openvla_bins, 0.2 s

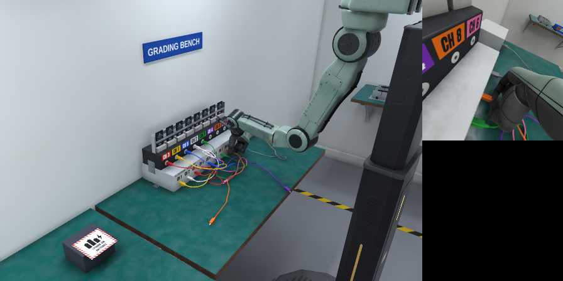R 108 72 1749, -31 87 40, 63 -13 77, 0, tips 19 47 127, 25 64 130, 8 54 76, -13 51 68. Base. Camera 860, 2 -90 -45

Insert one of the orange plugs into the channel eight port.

134 129 124 128 128 128 1 128 128 128 128 128 128 128 128 128 128 128 128 128 128 128
